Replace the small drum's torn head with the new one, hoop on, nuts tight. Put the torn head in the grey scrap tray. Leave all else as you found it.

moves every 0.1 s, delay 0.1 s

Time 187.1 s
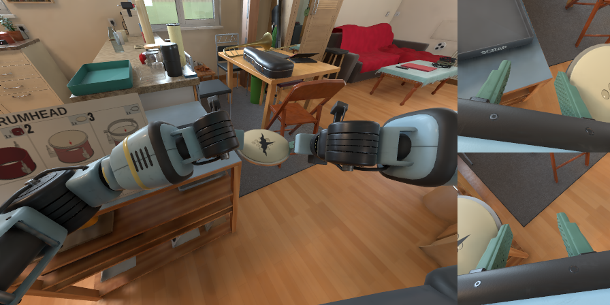C544 R554580342509567573599498489060e623538281 L494579348503567574600502494059e421565286 E492544

B510488515
B510488514
B511488514
B511488514
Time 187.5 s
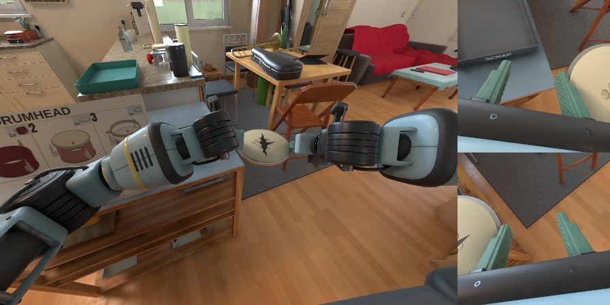C544 R554580342509567573599498489060e624538282 L494579348503567574600502494059e421565286 E492544

B510488515
B510489514
B510489514
B510489514
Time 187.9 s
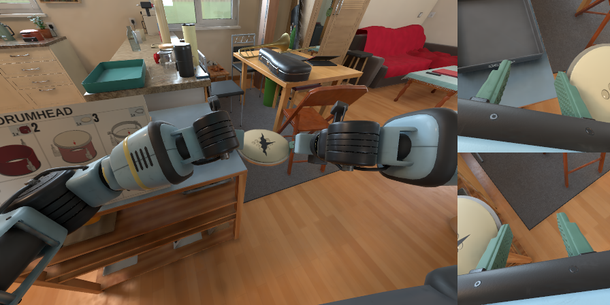C544 R554580342509567573599498489060e624538281 L494579348503567574600502494059e421565286 E492544

B509489514
B509489513
B510489513
B510489513
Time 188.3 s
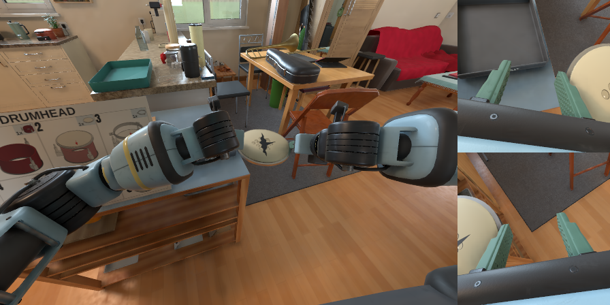C544 R554580342509567573599498489060e624538281 L494579348503567574600502494059e421564286 E492544

B509489513
B509489513
B509490512
B509490512
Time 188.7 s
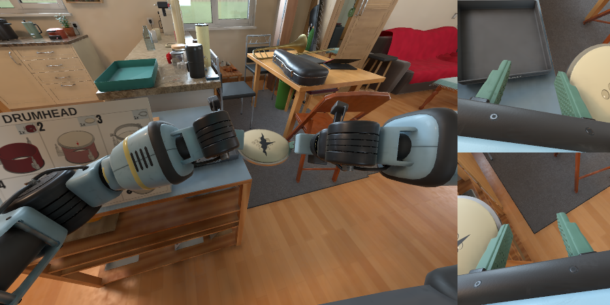C544 R554580342509567573599498489060e624538281 L494579348503567574600502494059e421565286 E492544

B509490512
B509490512
B508490512
B508490512
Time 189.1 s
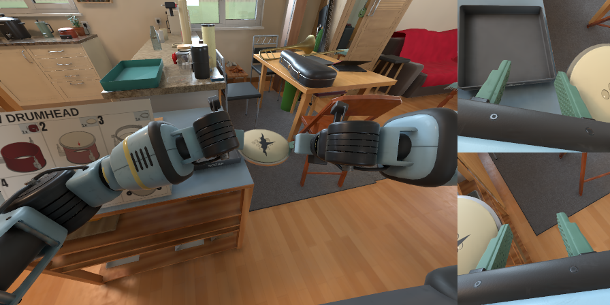C544 R554580342509567573599498489060e624538281 L494579348503567574600502494059e421564286 E492544

B508491511
B508491511
B508491511
B508491511
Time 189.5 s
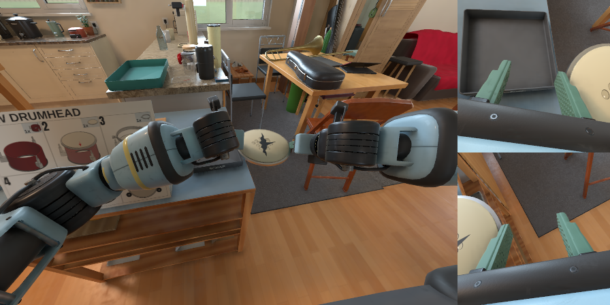C544 R554580342509567573599498489060e624538282 L494579348503567574600501494059e421564286 E492544

B508491511
B507491511
B507492510
B507492509
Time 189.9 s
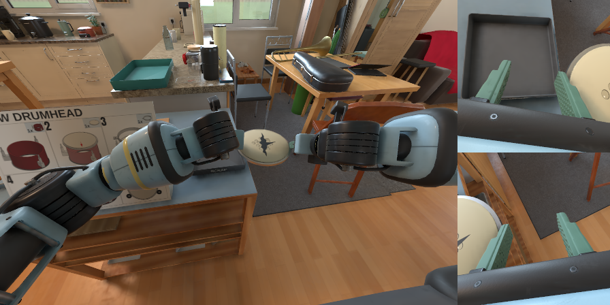C544 R554580342509567573599498489060e624538281 L494579348503567574600501494059e421564286 E492544

B507492510
B507492510
B507492509
B506493509
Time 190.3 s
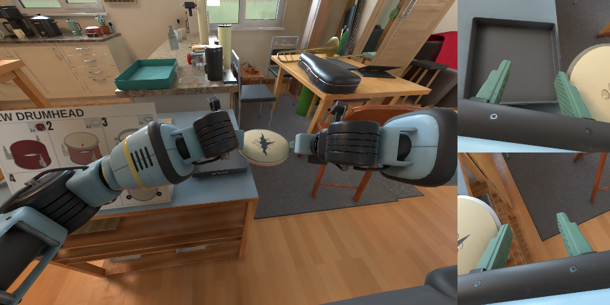C544 R554580342509567573599498489060e624538281 L494579348503567574600502494059e421564286 E492544

B506493509
B506493508
B506493508
B506493508
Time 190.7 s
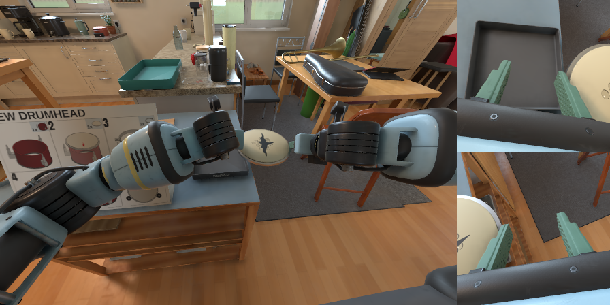C544 R554580342509567573599498489060e624538281 L494579348503567574600501494059e421565286 E492544

B506494508
B505494508
B505494508
B505494507
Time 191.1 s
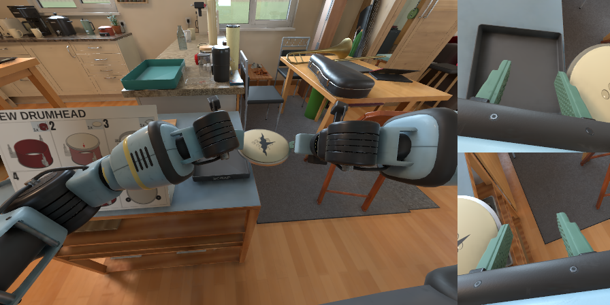C544 R554580342509567573599498489060e624538281 L494579348503567574600501494059e421564286 E492544

B505494506
B505495506
B504495506
B504495506
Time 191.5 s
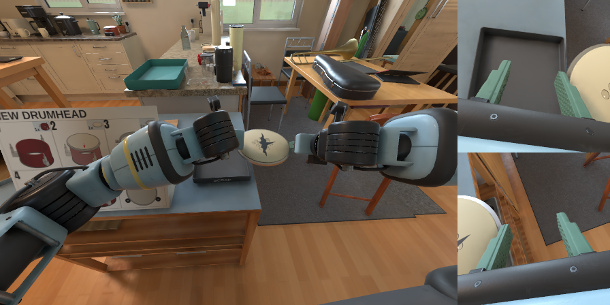C544 R554580342509567573599498489060e624538281 L494579348503567574600502494059e421564286 E492544

B504495506
B504495506
B504496505
B504496505
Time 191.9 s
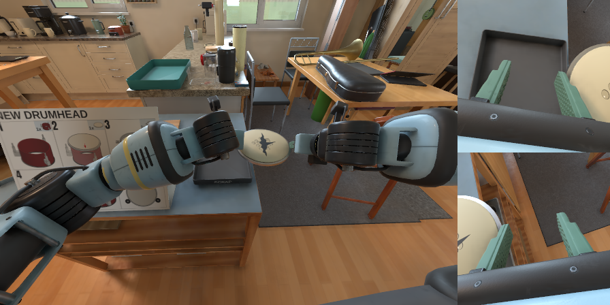C544 R554580342509567573599498489060e624538281 L494579348503567574600502494059e421564286 E492544

B503496505
B503496505
B503497504
B503497504
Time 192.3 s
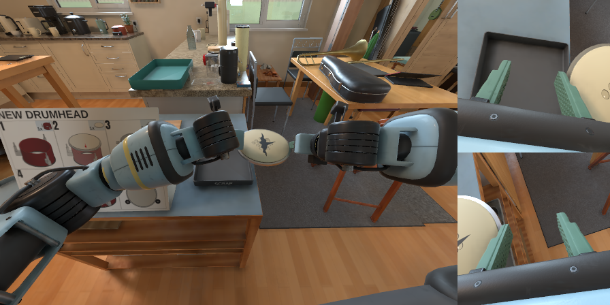C544 R554580342509567573599498489060e624538281 L494579348503567574600502494059e421564286 E492544

B502497503
B502497503
B502498503
B502498503
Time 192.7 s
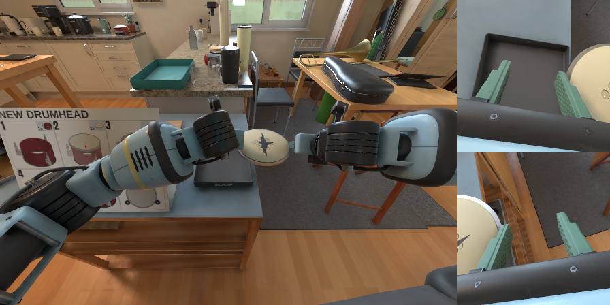C544 R554580342509567573599498489060e624538281 L494579348503567574600502494059e421564286 E492544

B502498503
B502498502
B501498502
B501498501
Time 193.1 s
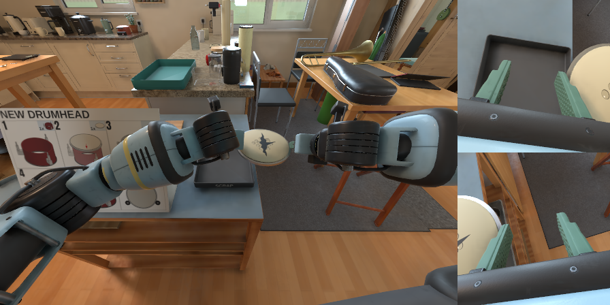C544 R554580342509567573599498489060e624538281 L494579348503567574600502494059e421564286 E492544

B501499501
hold
B501500501
hold
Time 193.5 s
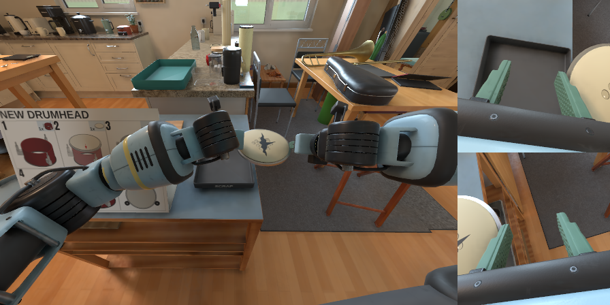C544 R554580342509567573599498489060e624538281 L494579348503567574600502494059e421564286 E492544

hold
hold
hold
R493502508500494500500 L492502496500494500500e497495501
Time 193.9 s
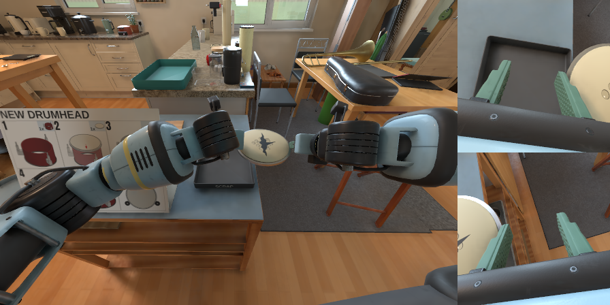C544 R554580342509567573599498489060e624538281 L494579348503567574600502494059e421565286 E492544

R485504516500489500500 L484504493500489500500e494490501
R480505518500487501500 L484505491500488499500e493489501
R478504518500486501500 L485505490500488499500e495487502
R478504517500486501500 L486504491500488500500e497487502
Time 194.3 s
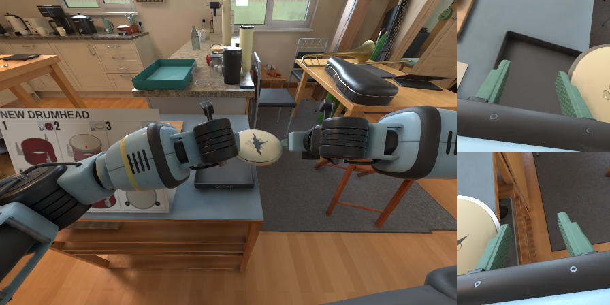C544 R547582350497567574600497506061e622539283 L486581345489567574599502513061e418559286 E492544

R478503517501486501500 L487503491500488500500e499487502
R476504517501486501500 L487505490500487499500e500487502
R475504517500486501500 L488505490500487499500e501488502
R474504518500485501500 L489504490500487500500e504487503
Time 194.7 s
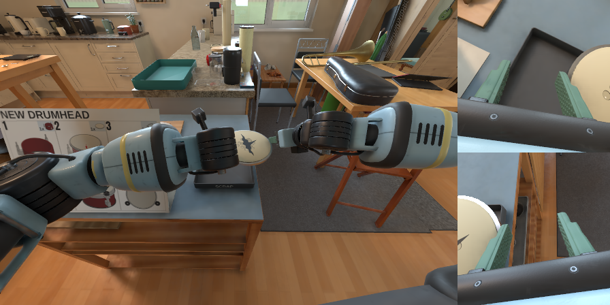C544 R539585357485567572597497523061e619540285 L480583342476566571595502530061e418556287 E492544

R474504517500485501500 L490504491499488500500e505487503
R474504515500486501500 L491505492500488499500e504489502
R473504514500486501500 L491505492500488499500e506489502
R473506513500486501500 L493505491500487500500e507490502
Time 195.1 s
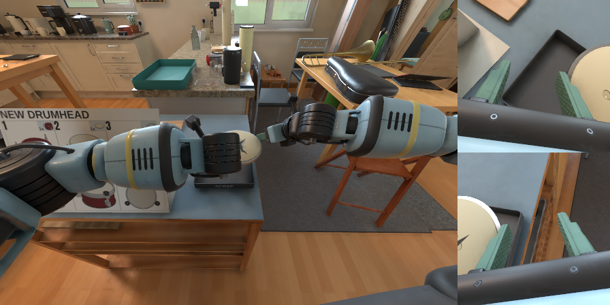C544 R529587364470567568591497542061e614540290 L475586338463566565588502548061e419550288 E492544

R475507513500486502500 L496506492500487500500e511491503
R475508513500485501500 L498508493500488499500e512492503
R476510511500486501500 L499510493500488499500e511493502
R478515507500490501500 L496515496501492499500e507495501
